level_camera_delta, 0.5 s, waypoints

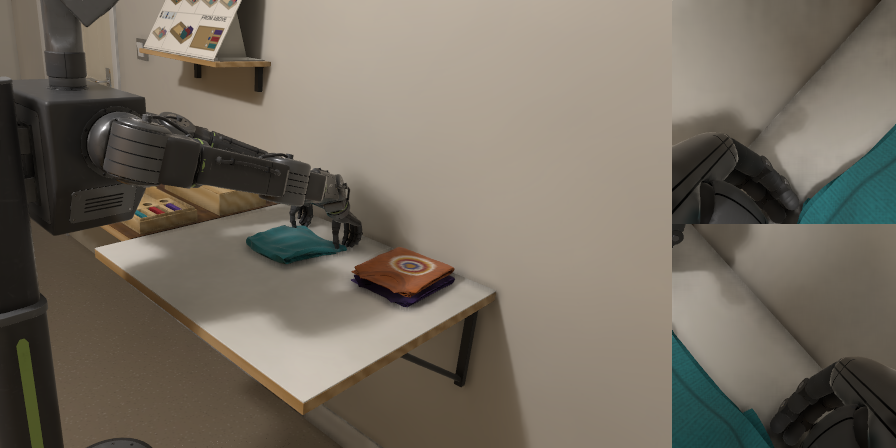R 55 591 1417, -2 100 -3, 59 4 81, 26, tips 12 20 104, 17 58 105, 4 58 105, -10 57 103, -23 59 92. L -67 592 1546, -3 100 -2, -79 -4 -61, 24, tips 12 -20 105, 18 -57 106, 4 -57 105, -11 -58 102, -23 -59 92. Base. Camera 1385, 2 35 94, 100 -7 0

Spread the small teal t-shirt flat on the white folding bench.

R496502493500500500488t501505500i500494500m500492500r500489500l500490500 L493502495500500500481t500491500i500513500m500509500r500509500l500509500 B500500500
